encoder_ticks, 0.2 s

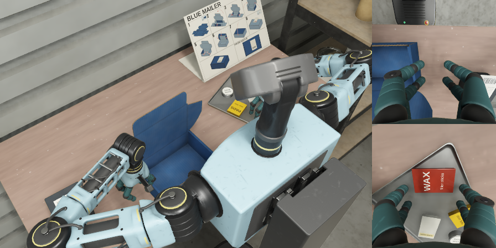R joints 65 86 -96 105 79 -61 -56, 369 -433 38, 0 0 -100, 20 98 0, 96, tips 19 -56 131, 19 56 132, -19 55 132, -19 -55 132. L joints 71 68 -85 137 75 -87 -20, 330 205 148, 1 0 -100, -1 100 0, 36, tips 19 26 131, 19 -26 131, -19 -26 131, -19 26 131. Torso joints 745. Base. Camera -225 449 1193, 49 -39 -78, -62 -79 0
2788,3022,959,3245,2948,1351,1414,96,19,-56,131,19,56,132,-19,55,132,-19,-55,132,2850,2819,1085,3607,2904,1063,1817,36,19,26,131,19,-26,131,-19,-26,131,-19,26,131,745,0,0,2048

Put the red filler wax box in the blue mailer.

2767,3004,947,3226,2932,1385,1426,99,19,-58,131,19,58,131,-19,58,131,-19,-58,131,2850,2820,1085,3607,2904,1063,1817,36,19,26,132,19,-26,131,-19,-26,132,-19,26,131,746,0,0,2048
